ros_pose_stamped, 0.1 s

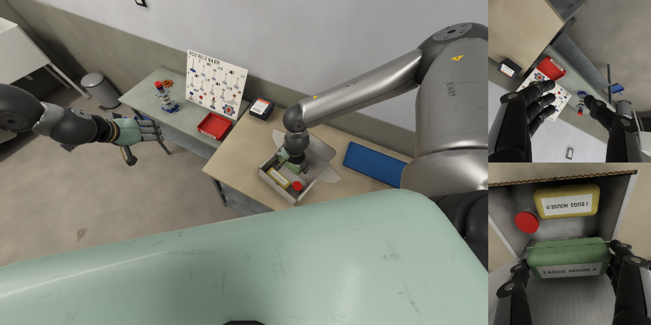R 417 -282 139, 17 -25 -95, 83 56 0, 121, tips 0 -72 146, 23 70 148, 0 66 148, -23 66 147. L 519 251 313, 50 -19 -84, -1 97 -23, 44, tips 0 32 145, 23 -31 147, 0 -30 146, -23 -30 146. Base. Head -11 62. Camera 118 -11 770, 46 -9 -88, -18 -98 0
right_pose: {position: {x: 0.4167, y: -0.2823, z: 0.1385}, orientation: {x: 0.464, y: 0.872, z: -0.072, w: 0.136}}
right_gripper: {position: 0.1206}
right_thumb: {thumb_x: 0.0000, thumb_y: -0.0720, thumb_z: 0.1461}
right_index: {index_x: 0.0230, index_y: 0.0699, index_z: 0.1480}
right_middle: {middle_x: 0.0000, middle_y: 0.0663, middle_z: 0.1476}
right_ring: {ring_x: -0.0230, ring_y: 0.0663, ring_z: 0.1474}
left_pose: {position: {x: 0.5186, y: 0.2506, z: 0.3129}, orientation: {x: -0.034, y: 0.959, z: -0.108, w: 0.258}}
left_gripper: {position: 0.0445}
left_thumb: {thumb_x: 0.0000, thumb_y: 0.0319, thumb_z: 0.1451}
left_index: {index_x: 0.0230, index_y: -0.0308, index_z: 0.1468}
left_middle: {middle_x: 0.0000, middle_y: -0.0303, middle_z: 0.1463}
left_ring: {ring_x: -0.0230, ring_y: -0.0301, ring_z: 0.1465}
base: {forward: 0.0000, left: 0.0000, turn_left: 0.000}
head: {pan: -0.185, tilt: 1.080}

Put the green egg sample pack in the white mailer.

right_pose: {position: {x: 0.4165, y: -0.2827, z: 0.1260}, orientation: {x: 0.460, y: 0.874, z: -0.072, w: 0.136}}
right_gripper: {position: 0.1050}
right_thumb: {thumb_x: 0.0000, thumb_y: -0.0649, thumb_z: 0.1484}
right_index: {index_x: 0.0230, index_y: 0.0661, index_z: 0.1493}
right_middle: {middle_x: 0.0000, middle_y: 0.0628, middle_z: 0.1486}
right_ring: {ring_x: -0.0230, ring_y: 0.0611, ring_z: 0.1486}
left_pose: {position: {x: 0.5188, y: 0.2506, z: 0.3128}, orientation: {x: -0.034, y: 0.959, z: -0.108, w: 0.258}}
left_gripper: {position: 0.0450}
left_thumb: {thumb_x: 0.0000, thumb_y: 0.0323, thumb_z: 0.1452}
left_index: {index_x: 0.0230, index_y: -0.0315, index_z: 0.1466}
left_middle: {middle_x: 0.0000, middle_y: -0.0304, middle_z: 0.1463}
base: {forward: -0.0001, left: 0.0000, turn_left: 0.000}
